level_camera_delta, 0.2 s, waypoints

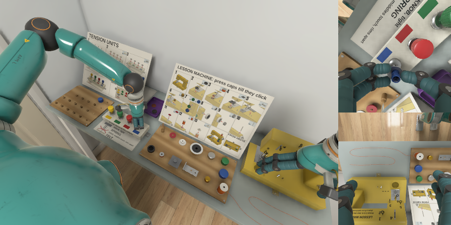R 339 411 142, 0 100 0, -90 0 44, 126, tips 0 -75 146, 12 74 147, -12 74 147. L -104 601 448, 0 100 0, -18 0 98, 14, tips 0 18 130, 12 -14 131, -12 -13 131. Base. Camera 656, 4 75 66, 100 -6 0

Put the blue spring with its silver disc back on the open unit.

L500506500500500500496t500498499i500502499m500501499
